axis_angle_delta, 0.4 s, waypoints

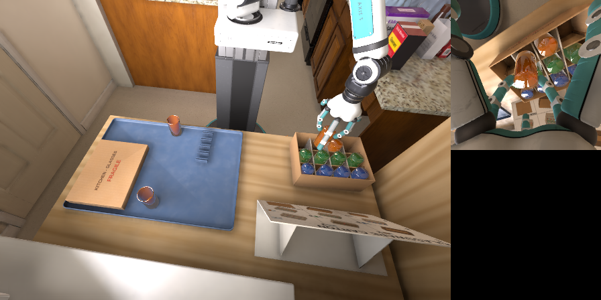R 442 374 973, 0 0 -100, 99 15 0, 158, tips 0 -118 127, 111 -36 129, 18 26 153, -69 95 129, -29 -9 153. Base. Camera 986 47 1552, -56 -6 -83, -14 99 2

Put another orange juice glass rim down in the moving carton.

position: -0.4 0.0 -0.8; rotation: 0.09 -0.98 0.16 0.1; thumb: 0.0 0.0 0.0; index: 0.0 0.0 0.0; middle: -0.5 -0.4 -0.1; ring: 0.0 0.0 -0.1; little: 0.5 0.3 -0.2
base: 0.0 0.0 0.0
